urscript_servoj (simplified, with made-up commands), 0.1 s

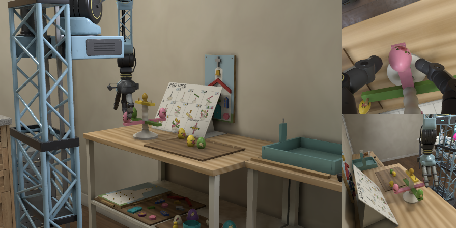R joints -40 62 7 98 -19 21 -14, 529 471 146, 1 1 -100, 26 97 1, 54, tips 0 -40 176, 30 123 159, 0 38 178, -30 123 159. Torso joints 863. Camera -668 -1558 527, 58 80 -16, 81 -59 -1
servoj([-0.6911, 1.0856, 0.1289, 1.7074, -0.3396, 0.3587, -0.2413])
rq_move(165)
set_thumb([0.000, -0.040, 0.176])
set_index([0.030, 0.123, 0.159])
set_middle([0.000, 0.038, 0.178])
set_ring([-0.030, 0.123, 0.159])
set_torso([0.863])

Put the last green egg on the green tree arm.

servoj([-0.6510, 1.0120, 0.1522, 1.7584, -0.3554, 0.3860, -0.2883])
rq_move(164)
set_index([0.030, 0.124, 0.158])
set_ring([-0.030, 0.125, 0.157])
